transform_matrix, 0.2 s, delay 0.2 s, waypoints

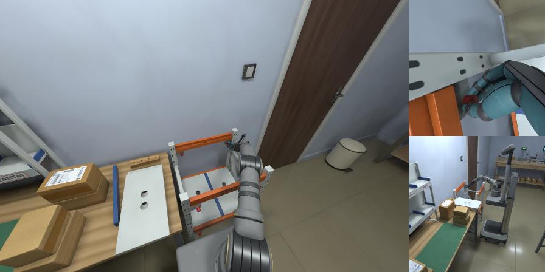R 683 -287 22, 92 35 -16, 0 -43 -90, 12, tips 13 27 105, 18 52 105, 3 52 105. Base. Camera 21 130 711, 73 -25 -63, -33 -94 0
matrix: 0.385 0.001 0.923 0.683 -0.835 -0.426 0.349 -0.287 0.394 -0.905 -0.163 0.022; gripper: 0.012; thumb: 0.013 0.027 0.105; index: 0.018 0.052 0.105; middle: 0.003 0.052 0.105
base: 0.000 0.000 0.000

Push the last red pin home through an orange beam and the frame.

matrix: 0.384 0.002 0.923 0.688 -0.835 -0.426 0.348 -0.287 0.394 -0.905 -0.162 0.022; gripper: 0.000; thumb: 0.013 0.038 0.102; index: 0.017 0.047 0.104; middle: 0.003 0.047 0.103
